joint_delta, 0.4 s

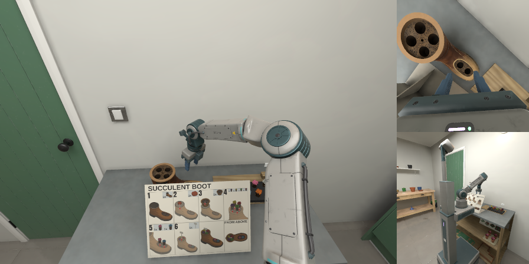R joints 23 54 59 87 131 -58 0, 647 150 214, 12 12 -99, 71 -70 0, 51. Torso joints 591. Base. Camera 12 146 822, 83 -4 -55, -5 -100 0

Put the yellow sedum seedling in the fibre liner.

R659516524580480607405500 B500500500
